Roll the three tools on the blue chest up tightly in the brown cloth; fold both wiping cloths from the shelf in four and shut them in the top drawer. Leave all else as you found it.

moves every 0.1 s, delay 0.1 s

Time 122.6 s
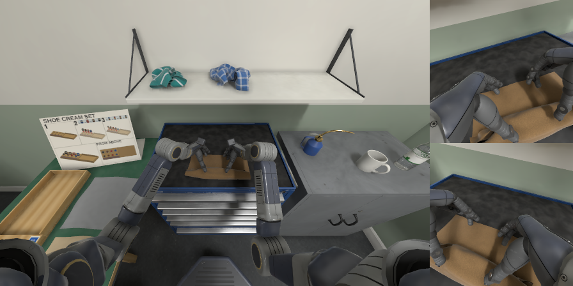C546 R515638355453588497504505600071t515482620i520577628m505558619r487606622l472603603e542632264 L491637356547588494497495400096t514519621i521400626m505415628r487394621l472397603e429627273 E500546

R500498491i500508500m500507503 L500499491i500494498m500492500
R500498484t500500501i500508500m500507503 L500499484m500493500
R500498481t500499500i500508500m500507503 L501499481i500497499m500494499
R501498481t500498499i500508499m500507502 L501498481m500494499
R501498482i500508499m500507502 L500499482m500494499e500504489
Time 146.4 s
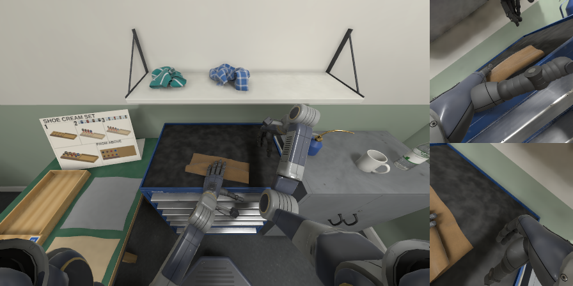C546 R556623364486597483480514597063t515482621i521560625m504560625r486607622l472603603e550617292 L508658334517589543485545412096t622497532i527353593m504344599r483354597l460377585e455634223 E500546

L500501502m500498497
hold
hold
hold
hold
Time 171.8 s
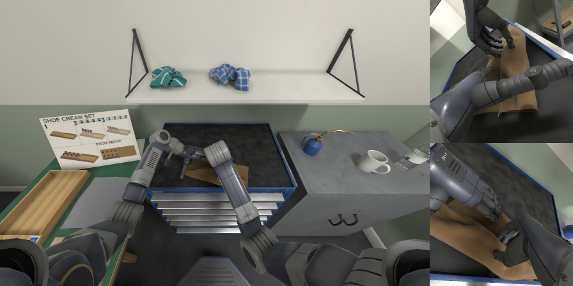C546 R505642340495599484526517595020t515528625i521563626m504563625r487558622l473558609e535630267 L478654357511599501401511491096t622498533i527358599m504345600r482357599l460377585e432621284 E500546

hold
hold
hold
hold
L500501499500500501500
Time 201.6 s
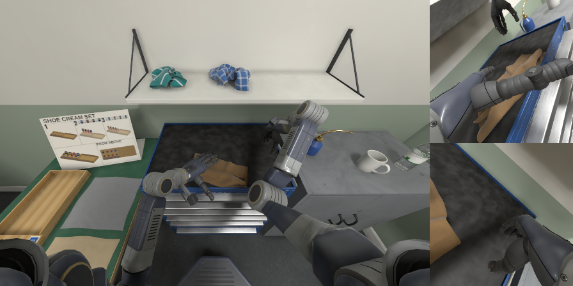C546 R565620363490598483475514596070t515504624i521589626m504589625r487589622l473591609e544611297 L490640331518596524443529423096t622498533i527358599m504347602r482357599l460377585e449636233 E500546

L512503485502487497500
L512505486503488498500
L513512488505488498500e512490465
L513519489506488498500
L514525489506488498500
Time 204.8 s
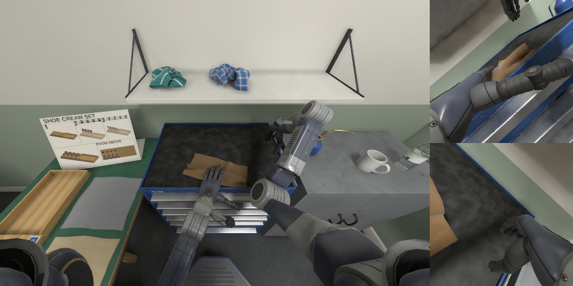C546 R565620363490598484474514596070t515504624i521589626m504589625r487589622l473591609e544611297 L504657328513590542477544413096t622498533i527357598m504347602r482357599l460377585e461630212 E500546

L502501507
L501500505
hold
hold
hold
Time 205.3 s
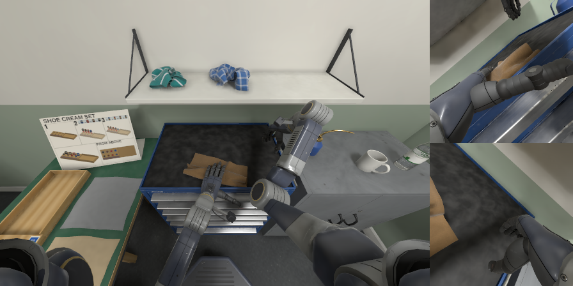C546 R565620363490598483474514596070t515504624i521589626m504589625r487589622l473591609e544611297 L505657331513590542477544413096t622498533i527358599m504347602r482357599l460377585e461631215 E500546

hold
L500493496
L501487492499500500500e504497495
L504488487
L508494483498500500500
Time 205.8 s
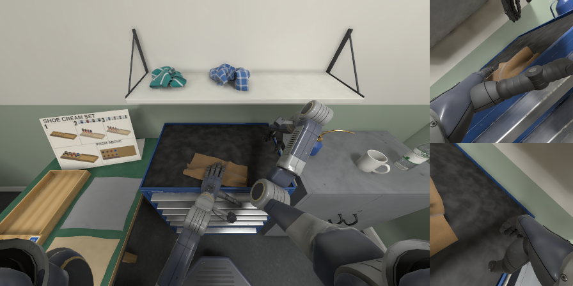C546 R565620363490598483474514596070t515504624i521589626m504589625r487589622l473591609e544611297 L505654328513590541477543413096t622498533i527358599m504347602r482357599l460377585e463630212 E500546

L510497482
L509499484499500500500e503494489
L506503490e499498495
L501508496
L499508499
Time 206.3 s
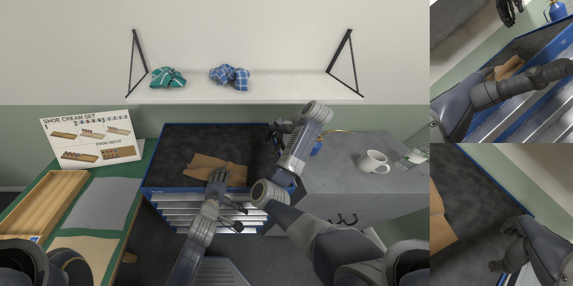C546 R565620363490598484474514596070t515504624i521589626m504589625r487589622l473591609e543611297 L509654321513591539477542412096t622498533i527358599m504347602r482357599l460377585e464627207 E500546

L500505500
L501504504
L502503508499500500500
L502502510
L502502511
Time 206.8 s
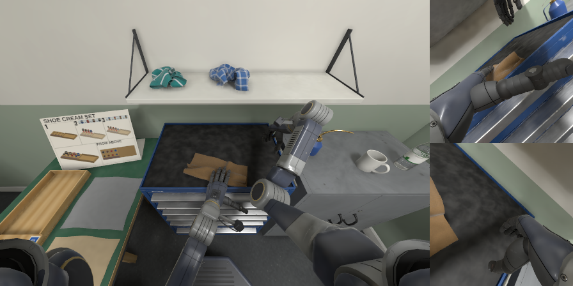C546 R565620363490598484474514596070t515504624i521589626m504589625r487589622l473591609e543611298 L510656324513591540477542412096t622498533i527357598m504347602r482356598l460377585e464629211 E500546

L502502511499500500500
L502502509
L501502505499500500500
L500501501
hold
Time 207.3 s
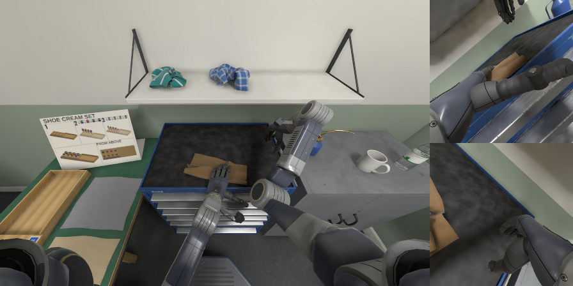C546 R565620363490598484474514596070t515504624i521589626m504589625r487589622l473591609e544611297 L511657329513591539477541412096t622498533i527356597m504347602r482357599l460377585e463631217 E500546

hold
hold
hold
hold
L501501503
L502502508
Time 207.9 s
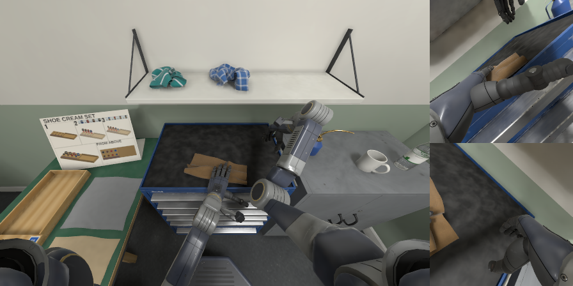C546 R565620363490598483474514596070t515504624i521589626m504589625r487589622l473591609e544611297 L512657329513591539477541412096t622498533i527356597m504347602r482357599l460377585e463632218 E500546

L503502511
L503502510498500501500
L502502510
L502502510
L503503509
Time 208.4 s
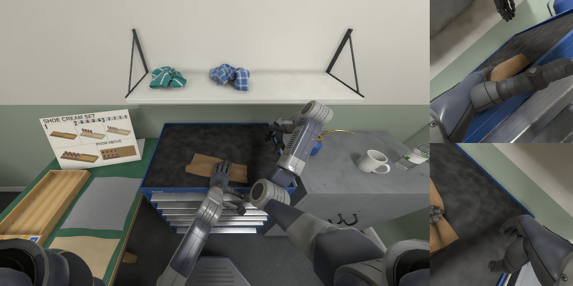C546 R565620363490598484474514596070t515504624i521589626m504589625r487589622l473591609e544611297 L513657335512592538477539411096t622498533i527357598m504347602r482357599l460377585e462634226 E500546

L502502509499500500500
L502502510
L502502510e510499509
L501502506
hold
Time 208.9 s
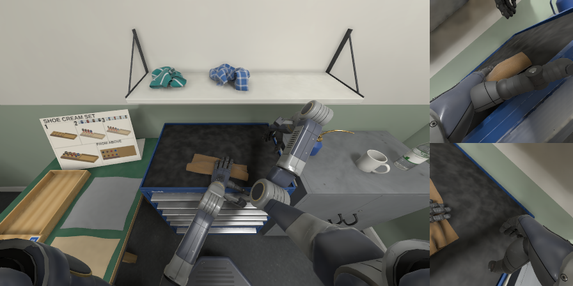C546 R565620363490598484474514596070t515504624i521589626m504589625r487589622l473591609e543611297 L515658341512592537477539411096t622498533i527357598m504347602r482357599l460377585e466634230 E500546

hold
hold
hold
L500501499
hold
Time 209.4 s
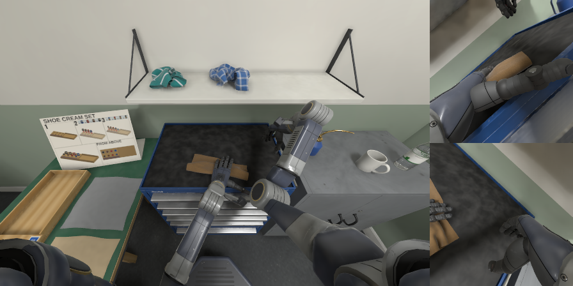C546 R565620363490598484474514596070t515504624i521589626m504589625r487589622l473591609e543611297 L515658341513592537477539411096t622498533i527357598m504347602r482357599l460377585e467634230 E500546

hold
L499492498
L499483498
L499480496
L498484492500499500500
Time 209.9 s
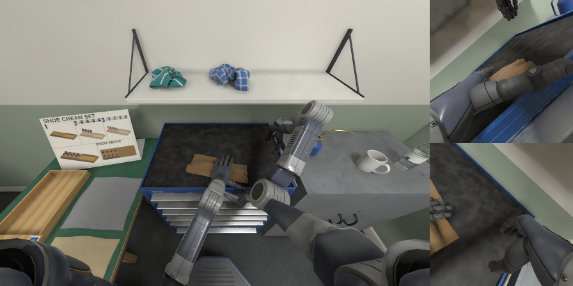C546 R565620363490598483474514596070t515504624i521589626m504589625r487589622l473591609e543611297 L515654341512592536477538411096t622498533i527358599m504347602r482357599l460377585e468634230 E500546

L495491486501497499500
L493497481501496499500
L491499480501496499500
L492501481501497499500e483500487
L495507486e491499488
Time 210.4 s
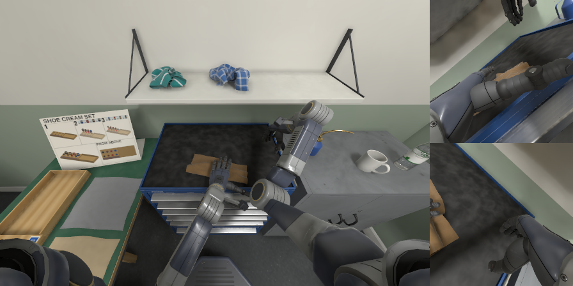C546 R565620363490598483474514596070t515504624i521589626m504589625r487589622l473591609e544611297 L512651333512591539483540410096t622498533i527358599m504347602r482357599l460377585e460634224 E500546

L497512493e499498490
L499512497e501498495
L500507499
L500503504
L500502508500501500500
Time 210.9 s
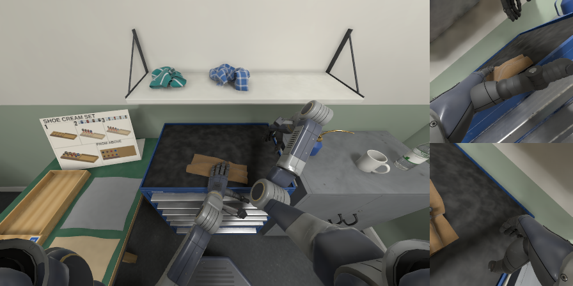C546 R565620363490598483474514596070t515504624i521589626m504589625r487589622l473591609e543611297 L511655331512591539483540410096t622498533i527358599m504347602r482357599l460377585e459634222 E500546

L501501510500502500500
L501501510500502500500
L501501510500502500500
L501501509
L500502508500502500500
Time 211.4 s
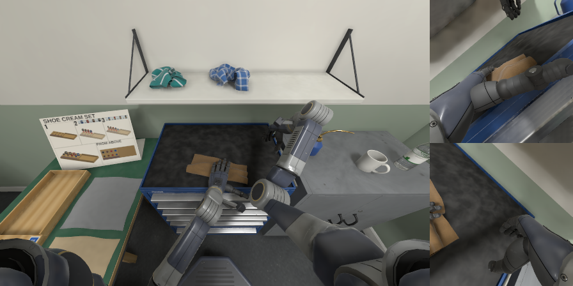C546 R565620363490598483474514596070t515504624i521589626m504589625r487589622l473591609e544611297 L512656337512592538480540411096t622498533i527358599m504347602r482357599l460377585e455636231 E500546

L501501508e507501505
L501499505501501500500
L500499501
hold
hold
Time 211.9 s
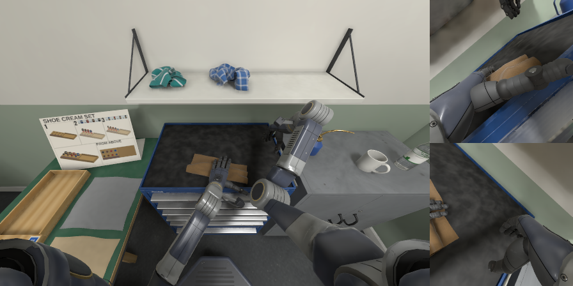C546 R565620363490598483474514596070t515504624i521589626m504589625r487589622l473591609e543611297 L512657340513591538478540411096t622498533i527358599m504347602r482357599l460377585e457636232 E500546

L500502503500501500500
L501503508500502500500
L501501510
L502501509500502500500
L502501509
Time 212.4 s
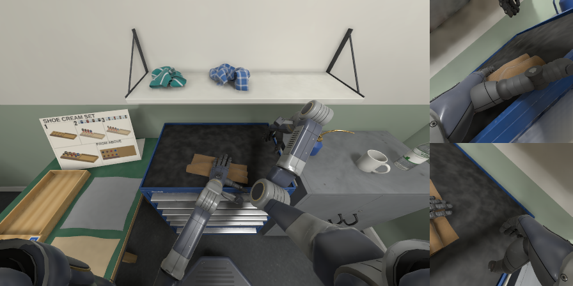C546 R565620363490598483474514596070t515504624i521589626m504589625r487589622l473591609e543611297 L513658344514592538475540412096t622498533i527358599m504347602r482357599l460377585e464635233 E500546

L501501510500501499500
L501500510500502499500
L502501509500502500500
L502501509501502500500
L502500509
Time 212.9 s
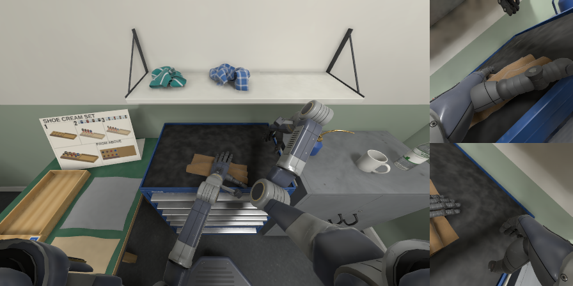C546 R565620363490598484474514596070t515504624i521589626m504589625r487589622l473591609e543611297 L515659350515592537473540412096t622498533i527358599m504347602r482357599l460377585e470634237 E500546

L502499509500502500500
L501500509
L500500505
hold
L500499499
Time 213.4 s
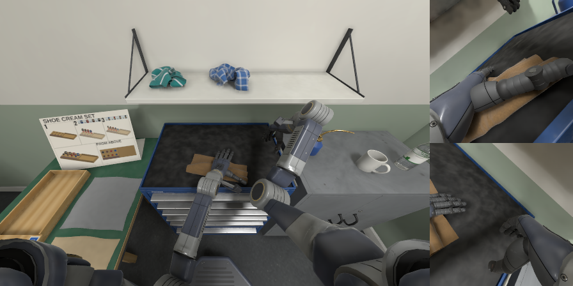C546 R565620363490598483474514596070t515504624i521589626m504589625r487589622l473591609e543611297 L515659354516592536471540413096t622498533i527358599m504347602r482357599l460377585e474633239 E500546

hold
L499497498
L499484498e512495498
L499473496e517493497
L498477487500498500500e507496490
L495488477500495500500
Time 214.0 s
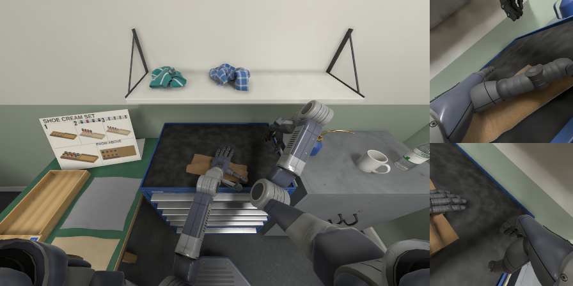C546 R565620363490598483474514596070t515504624i521589626m504589625r487589622l473591609e543611297 L515651353516592537472540413096t622498533i527358599m504347602r482357599l460377585e478631237 E500546

L493495469500494500500
L493499466500495500500
L493500465500496500500
L494500465500496500500
L494500465500496500500
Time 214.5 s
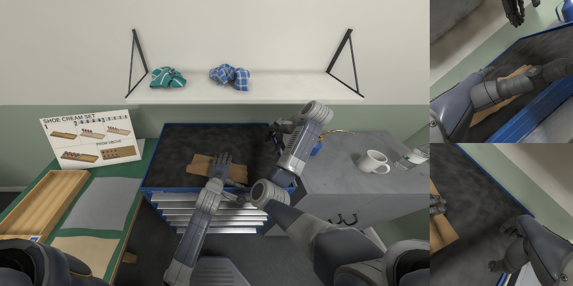C546 R565620363490598483474514596070t515504624i521589626m504589625r487589622l473591609e544611297 L512649336513591539480541411096t622498533i527358599m504347602r482357599l460377585e467632222 E500546

L494502467500497500500e497489466
L496509476e498491475
L498516487499499501500e500495487
L499515495
L500509499
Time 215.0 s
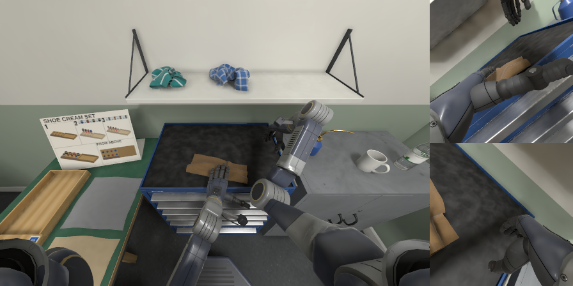C546 R565620363490598484474514596070t515504624i521589626m504589625r487589622l473591609e543611298 L510654324511591540483541410096t622498533i527358599m504347602r482357599l460377585e466628210 E500546

L501505504500501500500
L501502507
L500501505
hold
hold
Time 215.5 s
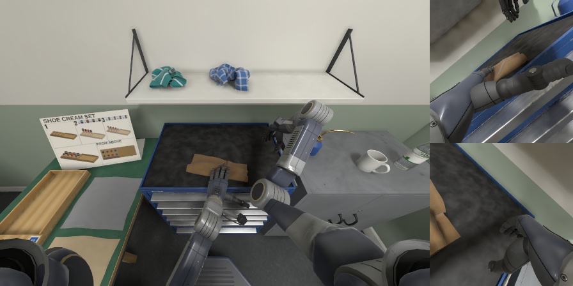C546 R565620363490598484474514596070t515504624i521589626m504589625r487589622l473591609e544611297 L511656327511591540483541411096t622498533i527358599m504346601r482357599l460377585e465629213 E500546

hold
L501500505499501500500
L502500511
L501501512499501500500
L501501510499502500500
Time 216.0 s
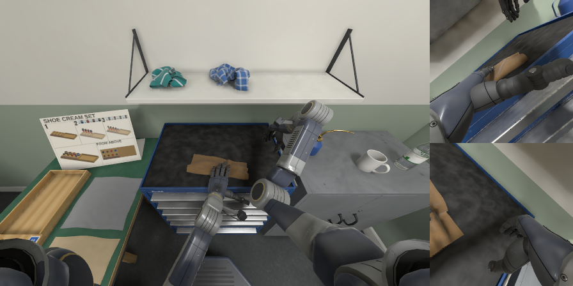C546 R565620363490598484474514596070t515504624i521589626m504589625r487589622l473591609e544611297 L511656331512591539482541411096t622498533i527357598m504346601r482357599l460377585e464632218 E500546

L502502510
L502503510499501500500
L502503509499502500500
L501503509
L501504509499501500500r501502502
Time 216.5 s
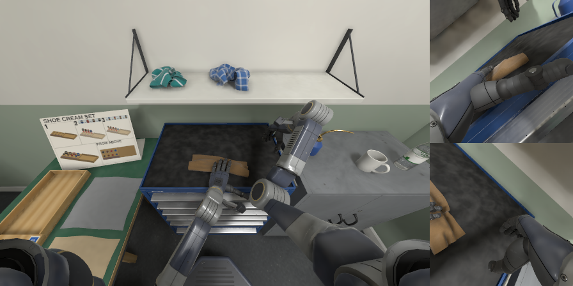C546 R565620363490598484474514596070t515504624i521589626m504589625r487589622l473591609e544611297 L513656337513591539479541411096t622498533i527356597m504347602r482355597l460377585e461634227 E500546

L502505509499502500500
L502504509
L501504509e507500509
L501503505e505500506
Le503500502
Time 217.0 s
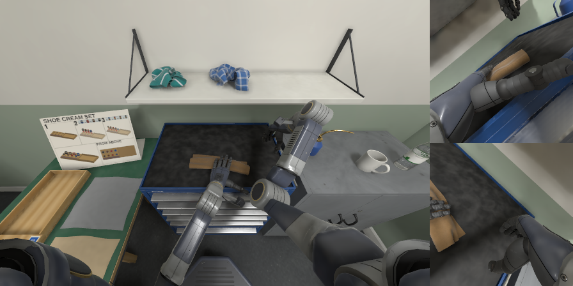C546 R565620363490598484474514596070t515504624i521589626m504589625r487589622l473591609e543611297 L514657342514591539478542412096t622498533i527355596m504347602r483356598l460377585e463635231 E500546

hold
hold
L499502498
hold
L500502501498501501500
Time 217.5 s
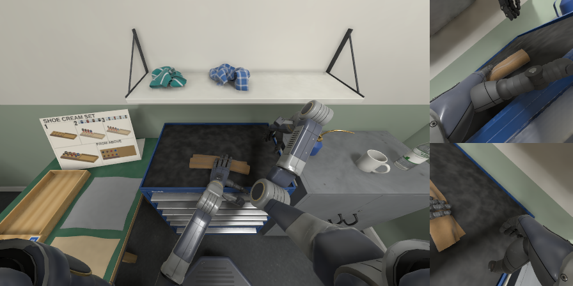C546 R565620363490598484474514596070t515504624i521589626m504589625r487589622l473591609e544611297 L514657342514591539478542412096t622498533i527355596m504347602r483356598l460377585e463635231 E500546

L501503505
L502503508499501500500
L502502509499502500500
L502503509
L502503510499501500500
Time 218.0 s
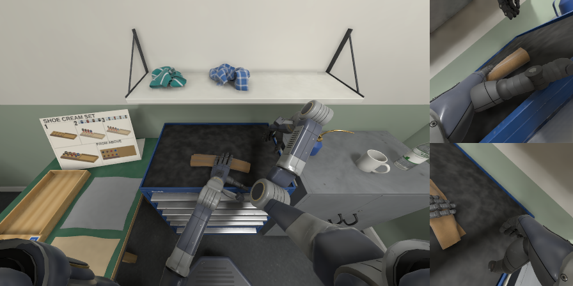C546 R565620363490598484474514596070t515504624i521589626m504589625r487589622l473591609e543611297 L515657347515591539475541412096t622498533i527355596m504347602r483357599l460376584e469634234 E500546

L502503510499501500500
L502503510499501500500
L502503510499502500500i499503503
L502503509
L502504509499501501500i499503503
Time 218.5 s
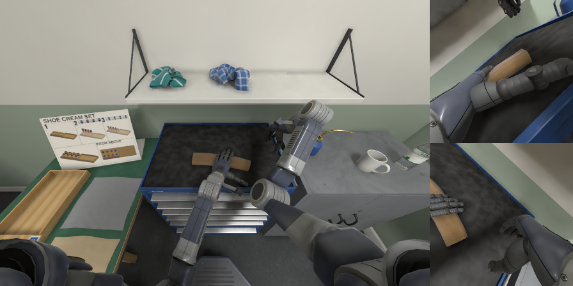C546 R565620363490598484474514596070t515504624i521589626m504589625r487589622l473591609e543611297 L516658353516591538473541413096t622498533i526357597m504347602r483357599l460377584e474632238 E500546

L503503510i500502502
L502502507500501500500
L501502503
Li500501501
hold
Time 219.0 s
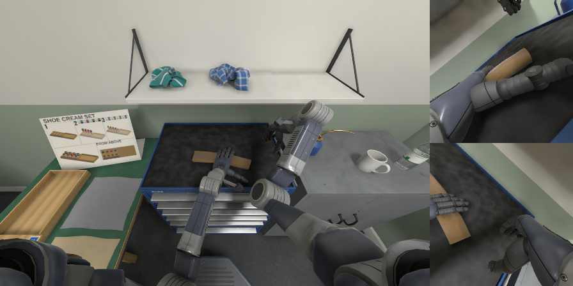C546 R565620363490598484474514596070t515504624i521589626m504589625r487589622l473591609e544611297 L517659356516591538472541413096t622498533i526358598m504347602r483357599l460377584e477631240 E500546

hold
hold
L501502502e509496503
L502502507e515493506
L502502509e515493508
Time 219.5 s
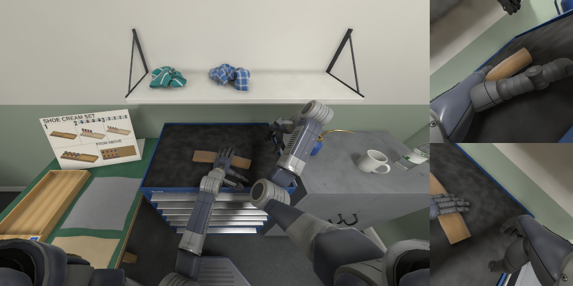C546 R565620363490598484474514596070t515504624i521589626m504589625r487589622l473591609e544611297 L518659358516591538472541413096t622498533i526358598m504347602r483357599l460377585e480630241 E500546

L503502508e513493508
L503502508e513493509
L502502508e512493509
L501502505
hold
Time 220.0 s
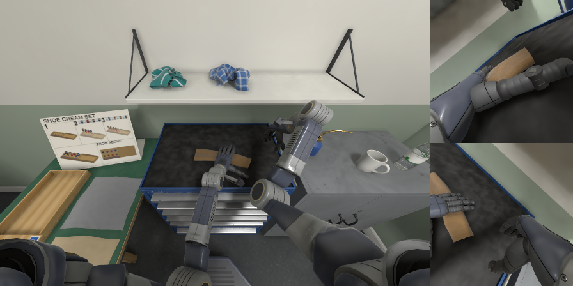C546 R565620363490598483474514596070t515504624i521589626m504589625r487589622l473591609e543611297 L519660362516591538472541413096t622498533i526358598m504347602r483357599l460377585e486627245 E500546

hold
hold
hold
hold
hold
hold
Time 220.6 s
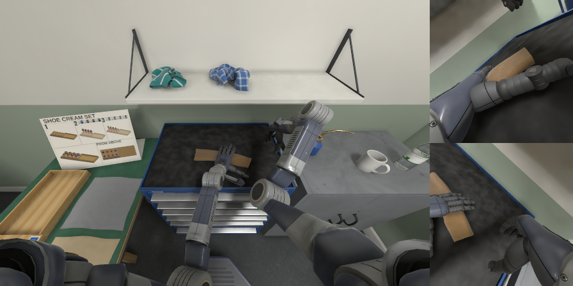C546 R565620363490598483474514596070t515504624i521589626m504589625r487589622l473591609e543611297 L519660362516591538472541413096t622498533i526358598m504347602r483357599l460377585e486627245 E500546

hold
hold
hold
Le495503504
Le490506505
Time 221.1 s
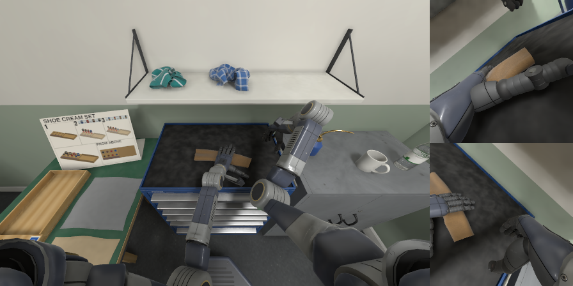C546 R565620363490598484474514596070t515504624i521589626m504589625r487589622l473591609e543611297 L519660362516591538472541413096t622498533i526358598m504347602r483357599l460377585e484628245 E500546

L499500499
L499496499
L500491499
L500483499
L498476494e508495498
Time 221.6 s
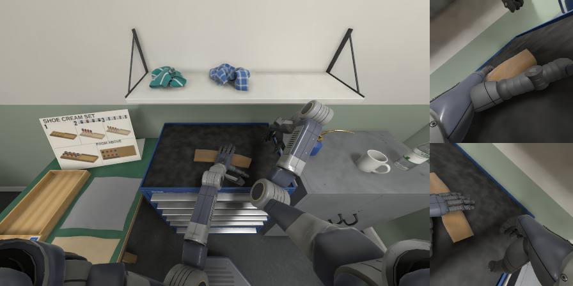C546 R565620363490598483474514596070t515504624i521589626m504589625r487589622l473591609e543611297 L519657362516591537472540413096t622498533i526359599m504347602r483357599l460377585e484628245 E500546

L494471481e501500488
L491472467e489506478
L489482457500497501500e478509470
L488491453500495501500e466511469
L487496455500494502500e449515480
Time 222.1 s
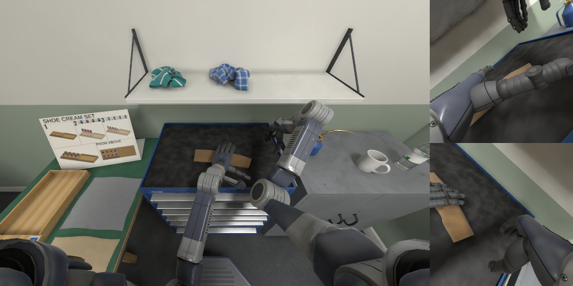C546 R565620363490598483474514596070t515504624i521589626m504589625r487589622l473591609e543611297 L515645347514591538474541412096t622498533i526359599m504347602r483357599l460377585e474632232 E500546

L488497460499495502500e433516500
L492497475500497501500e451509510
Le483503506
L499501498499499500500
hold
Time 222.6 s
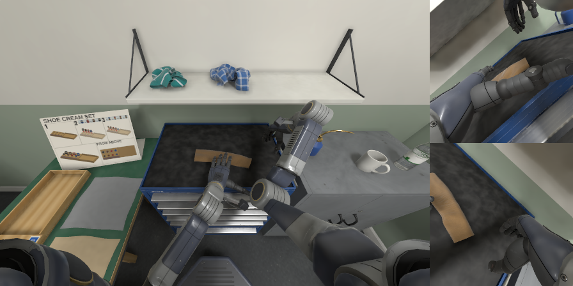C546 R565620363490598483474514596070t515504624i521589626m504589625r487589622l473591609e544611297 L512643333511591539479541411096t622498533i526359599m504347602r483357599l460377585e455636233 E500546

Rt500497500i500503500m500503500r500504500l500503499 L500500496
Rt500493500i500507500m500507500r500508500l500507497 L494498488500499500500
L487496478500497500500e437499541
R497499500 L483494475500496500500e438492544
R485500500501503499500 L471492479497498497500e440484535
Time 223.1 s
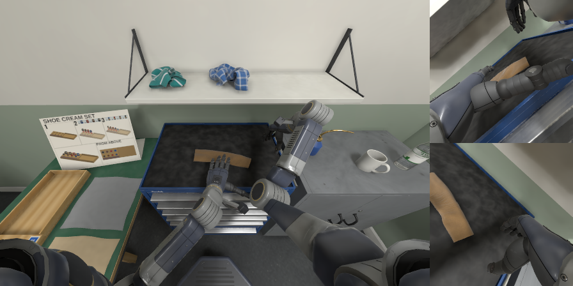C546 R565620363490598484474514596083t515498624i521596626m504596625r487597622l473596607e543611297 L508642327509591540482541410096t622498533i526359599m504347602r483357599l460377585e433635247 E500546

R471501499502507498500 L462486484494503493500
R463502499503508497500 L454483488492505492500
R461503500504508497500 L453481490492505493500
R462504500504509498500 L454480492492504493500
R463504500504509498500 L455479495493504493500
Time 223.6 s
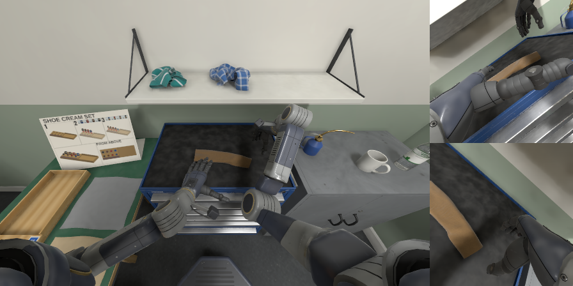C546 R548622364492599490488509599084t515497624i521596626m504596625r487597622l473596607e534617288 L487634320523593528482533407096t622498533i526359599m504347602r483357599l460377585e399617250 E500546

R464505500503508498500 L458478498493505491500
R465506500503508498500 L460478500493505489500
R470506501503506498500 L466480502494504489500
R476505500502504498500e490502490 L473483503495504491500
R480505500502504499500e490500492 L478485503495504492500
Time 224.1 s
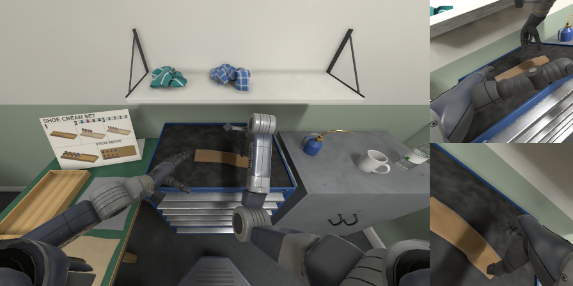C546 R529625365496600496502504600084t515497624i521596626m504596625r487597622l473596607e527620280 L466622320541590515479525406096t622498533i526359599m504347602r483357599l460377585e377581238 E500546

R482505500502503499500 L480486504495503492500
R485504500501503499500e497501496 L483487506496501493500e497445502
R487504499501503499500e497501496 L485489507497500494500e500481495
R487504499501502499500 L486490505498501494500e500509489
R487504499501502499500 L487489504498502494500
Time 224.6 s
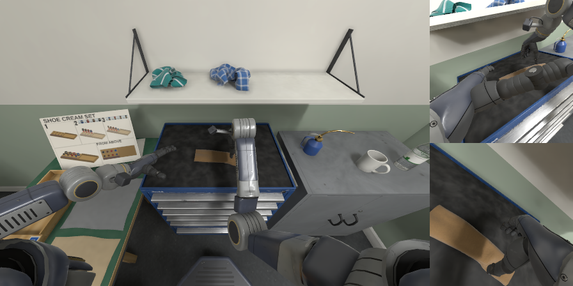C546 R520628365498600499509501600084t515497624i521596626m504596625r487597622l473596607e524621277 L455615323552585507478521405096t622498533i526359599m504347602r483357599l460377585e374561235 E500546

R486504499501502499500 L486488504497503494500
R479507500502504499500 L479483510495504492500
R473510500502505499500 L472477516494504490500
R480508500502503499500 L481483511496503492500
L494493503
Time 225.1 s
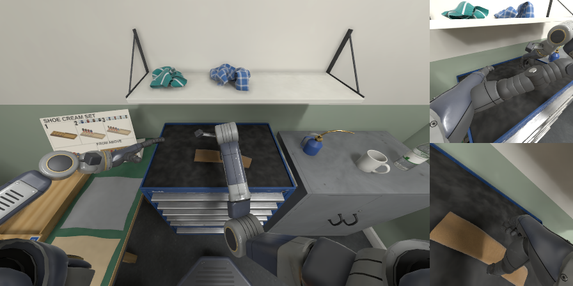C546 R508632366500600501515499599084t515497624i521596626m504596625r487597622l473596607e522621274 L444606329565576497475518405096t622498533i526359599m504347602r483357599l460377585e376575233 E500546

hold
hold
hold
L501500499
hold
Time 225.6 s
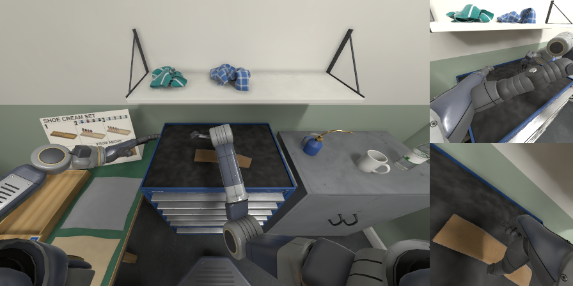C546 R508632366500600502515498599084t515497624i521596626m504596625r487597622l473596607e522621274 L443605329566575496475517405096t622498533i526359599m504347602r483357599l460377585e376575234 E500546

R501500500 L502500499
hold
hold
hold
L501500499
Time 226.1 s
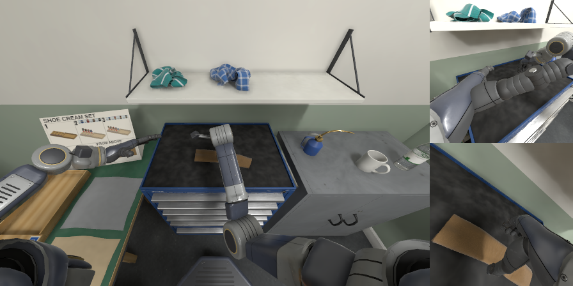C546 R508632366500600502515498599084t515497624i521596626m504596625r487597622l473596607e522621274 L444605329566575496475517405096t622498533i526359599m504347602r483357599l460377585e376575234 E500546

R500502499
R499507499
R498511498
R498513498
R499513499
